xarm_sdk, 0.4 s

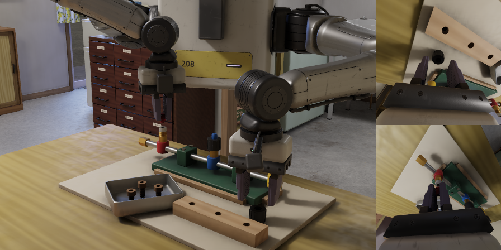R 349 -59 128, 0 0 -100, -45 89 0, 10. L 567 179 62, 0 0 -100, -17 -98 0, 42. Base. Camera 1335 248 417, -93 -23 -29, -24 97 0
right.set_servo_cartesian([348.7, -58.9, 127.6, 179.9, 0.1, -153.0])
right.set_gripper_position(94)
left.set_servo_cartesian([566.6, 179.1, 61.6, 180.0, 0.3, -10.0])
left.set_gripper_position(376)
base.move(0.0, 0.0, 0.0)

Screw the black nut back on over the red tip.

right.set_servo_cartesian([348.8, -58.9, 127.6, 179.9, 0.1, -153.0])
right.set_gripper_position(85)
left.set_servo_cartesian([566.8, 178.9, 59.0, 180.0, 0.2, -10.1])
base.move(0.1, -0.2, 0.0)
